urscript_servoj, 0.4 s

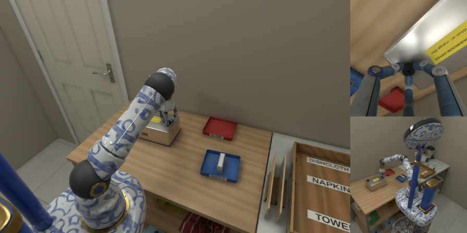R joints 23 56 48 81 -43 62 11, 607 47 122, 0 0 -100, 93 36 0, 23, tips 0 -20 145, 18 9 146, -17 10 145. Torso joints 590. Base. Camera -167 -409 828, 71 37 -60, 43 -90 -5
servoj([0.4071, 0.9746, 0.8308, 1.4111, -0.7586, 1.0865, 0.1906])
rq_move(213)
set_thumb([0.000, -0.020, 0.145])
set_index([0.018, 0.009, 0.146])
set_middle([-0.017, 0.010, 0.145])
set_torso([0.590])
set_base([0.000, 0.000, 0.0000])

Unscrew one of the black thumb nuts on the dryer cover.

servoj([0.4807, 1.0455, 0.9882, 1.4146, -0.9068, 1.1619, -0.6086])
rq_move(240)
set_thumb([0.000, -0.012, 0.142])
set_index([0.005, 0.003, 0.140])
set_middle([-0.005, 0.005, 0.140])
set_torso([0.589])
